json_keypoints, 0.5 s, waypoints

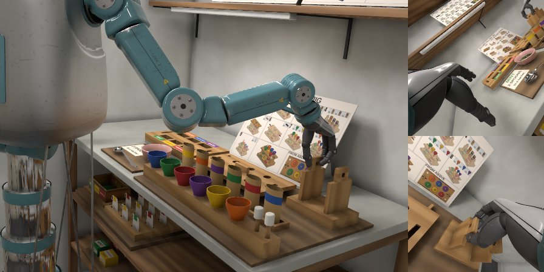R 217 -737 144, 0 0 -100, 71 -70 0, 27, tips 14 26 123, 21 74 125, 4 61 122. L 464 101 157, 27 -44 -86, -45 73 -51, 96, tips 15 12 123, 21 -106 124, 4 -106 125. Base. Camera -948 -780 495, 92 28 -26, 31 -95 7
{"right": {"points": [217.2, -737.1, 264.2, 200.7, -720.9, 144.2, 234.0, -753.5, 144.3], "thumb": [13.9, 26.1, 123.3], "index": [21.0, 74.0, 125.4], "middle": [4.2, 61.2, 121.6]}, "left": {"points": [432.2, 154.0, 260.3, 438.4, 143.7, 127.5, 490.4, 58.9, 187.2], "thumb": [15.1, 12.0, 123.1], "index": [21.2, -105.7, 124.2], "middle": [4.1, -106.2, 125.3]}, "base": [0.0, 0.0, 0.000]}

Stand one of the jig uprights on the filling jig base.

{"right": {"points": [217.5, -736.5, 280.6, 204.9, -724.2, 160.5, 230.3, -749.0, 160.6], "thumb": [16.4, 30.2, 123.2], "index": [21.0, 64.2, 124.0], "middle": [4.2, 66.7, 124.6]}, "left": {"points": [432.3, 153.9, 260.3, 438.5, 143.6, 127.5, 490.4, 58.8, 187.2]}}
